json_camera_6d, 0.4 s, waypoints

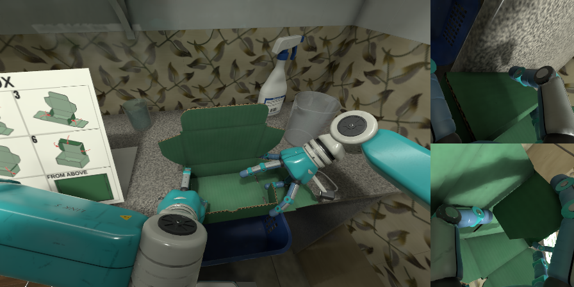R 118 101 405, -70 56 44, -70 -45 -55, 83, tips 0 -24 118, 72 0 121, 0 73 124, -64 0 122. L -71 129 379, -11 5 99, -99 -10 -10, 25, tips 0 20 123, 96 0 108, 0 -19 124, -61 0 122. Base. Head 0 45. Camera 383, 0 -71 -71
{"right": {"position": [0.118, 0.101, 0.405], "rotation": [0.117, 0.695, -0.709, -0.703, -0.446, -0.553], "gripper": 0.083, "thumb": [0.000, -0.024, 0.118], "index": [0.072, 0.000, 0.121], "middle": [0.000, 0.073, 0.124], "ring": [-0.064, 0.000, 0.122]}, "left": {"position": [-0.071, 0.129, 0.379], "rotation": [-0.098, 0.993, -0.061, -0.989, -0.104, -0.103], "gripper": 0.025, "thumb": [0.000, 0.020, 0.123], "index": [0.096, 0.000, 0.108], "middle": [0.000, -0.019, 0.124], "ring": [-0.061, 0.000, 0.122]}, "base": [0.000, 0.000, 0.000], "head": [0.001, 0.784]}

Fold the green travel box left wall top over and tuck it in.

{"right": {"position": [0.119, 0.104, 0.407], "rotation": [0.122, 0.690, -0.713, -0.701, -0.449, -0.554], "gripper": 0.091, "thumb": [0.000, -0.031, 0.121], "index": [0.061, 0.000, 0.124], "middle": [0.000, 0.073, 0.123], "ring": [-0.050, 0.000, 0.124]}, "left": {"position": [-0.073, 0.132, 0.381], "rotation": [-0.093, 0.993, -0.072, -0.989, -0.100, -0.107], "gripper": 0.023, "thumb": [0.000, 0.020, 0.123], "index": [0.097, 0.000, 0.108], "middle": [0.000, -0.015, 0.124], "ring": [-0.056, 0.000, 0.125]}, "base": [0.000, 0.000, 0.000], "head": [0.001, 0.784]}
